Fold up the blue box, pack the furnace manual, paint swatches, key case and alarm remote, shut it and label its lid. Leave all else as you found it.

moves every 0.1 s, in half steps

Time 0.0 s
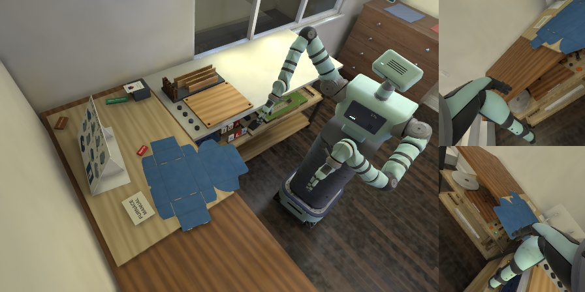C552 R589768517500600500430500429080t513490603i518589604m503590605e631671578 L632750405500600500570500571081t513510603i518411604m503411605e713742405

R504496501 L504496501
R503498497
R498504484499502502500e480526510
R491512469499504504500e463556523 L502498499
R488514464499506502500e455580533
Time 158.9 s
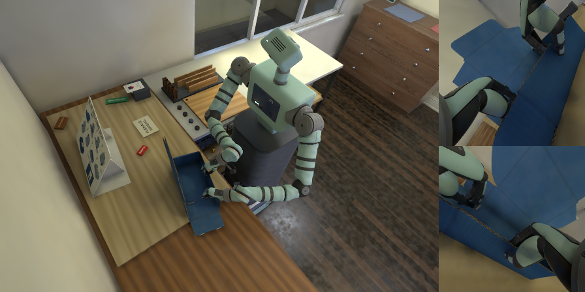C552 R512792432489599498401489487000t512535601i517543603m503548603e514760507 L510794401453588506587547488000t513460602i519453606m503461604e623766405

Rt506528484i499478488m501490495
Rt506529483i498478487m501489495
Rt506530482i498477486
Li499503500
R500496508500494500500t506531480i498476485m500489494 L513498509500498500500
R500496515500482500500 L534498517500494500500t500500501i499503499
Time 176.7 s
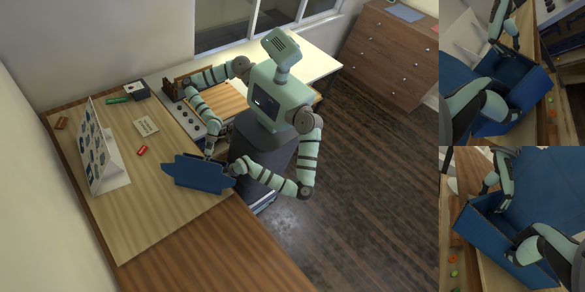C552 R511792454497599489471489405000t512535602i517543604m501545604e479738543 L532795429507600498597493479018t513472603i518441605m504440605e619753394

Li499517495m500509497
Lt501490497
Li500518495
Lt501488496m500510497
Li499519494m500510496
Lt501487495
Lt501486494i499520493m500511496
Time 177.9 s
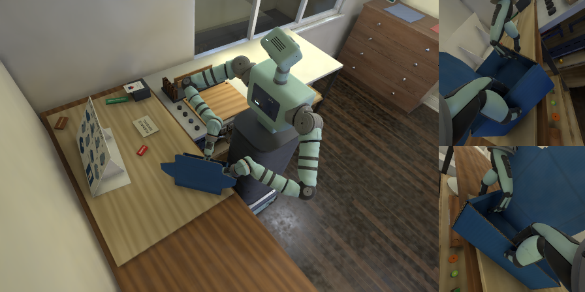C552 R511792454497599489471488405000t512535602i517543604m501546604e479738543 L533795429501600499598499479016t513470602i517442605m503442605e622754395

L507494496502500514500
L507494496502500514500t502479491i500526490m501514495
L505494496502500514500t503479491i500524490m501513495
Lt503479491i500523490m501511496
Lt502478489i498521490m501508498
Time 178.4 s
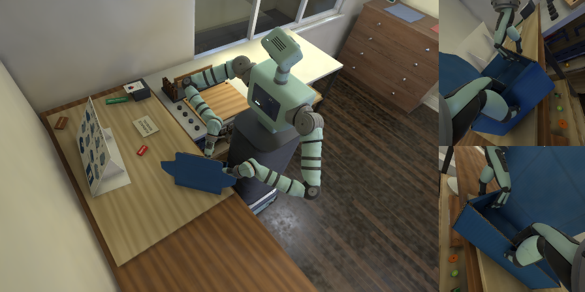C552 R511792454496599489471488405000t512535602i517543604m501545603e479738543 L534795429492600501597508479004t514466602i518450604m504450603e628755396

L499496498501500502500t502476488i498522489
Lt503475487i499524488m500510496
Lt503474486m500510496
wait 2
Lt502476487i498521489
L500496500500500500500t501481491i499518491m500508496
L500500500498500492500t501484494i498516493m500507497
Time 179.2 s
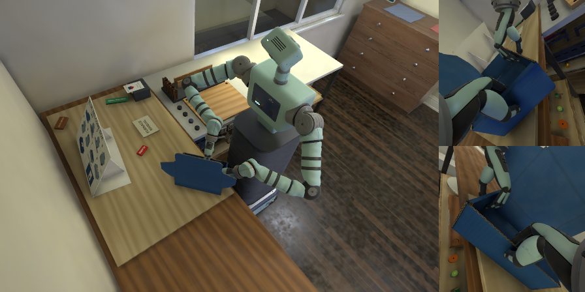C552 R511792454496599489471489405000t512535602i517543604m501545603e479738543 L533795429492600501597508479004t513467602i518451604m504450604e628755396

L498504501497500482500t500487495i499515494m500506497
L498506499496500478500t501488496i502514495
L498508499494500479500t501489496m500505498
L498512501493500477500t501489496i501513494
L500516500495500476500t501489496i500512495m500504499
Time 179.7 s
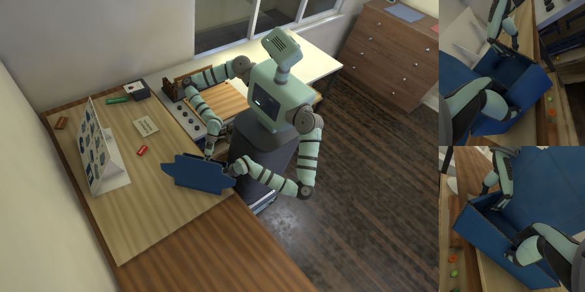C552 R511792454496599489471488405000t512535602i517543604m501546604e479738543 L533796429508600497597492479005t513468603i517452604m504451603e617752394

L500518500495500476500i500511496m500503499
L502520499496500478500i500509497
L504518499498500486500t502485494i500508497m500501500
L506514498498500494500
hold
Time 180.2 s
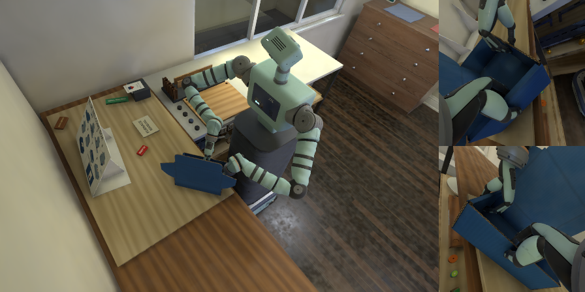C552 R511792454496599489471488405000t512535602i517543604m501546604e479738543 L533797429524597494595475480005t513470603i518453603m504452603e610750393

hold
R499508502 L506502498500500500500
R501500502 L504494499502500501500
R501500502502506499500 L500496494502504501500t501486495
R502500499500512500500 L497496488501510502500
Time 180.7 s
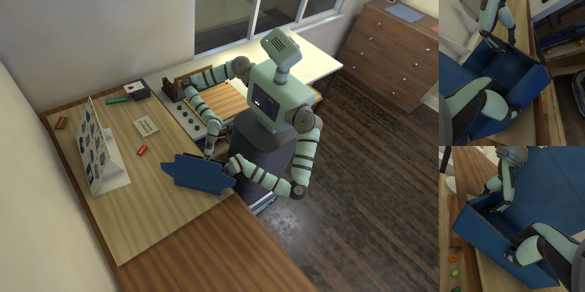C552 R511792454497599490468489406000t512535602i517543604m501546604e479738542 L532796428524597495594476477005t514469603i518452604m504451604e610750393

R505500495500518500500 L492496479498516501500m500503499
R507502490500524500500 L485498471498524501500t501487495
R506502486501532502500e519526465 L477498463500530500500
R505500482501534502500 L474496460500532500500
R506502484500530500500 L478498465501528502500
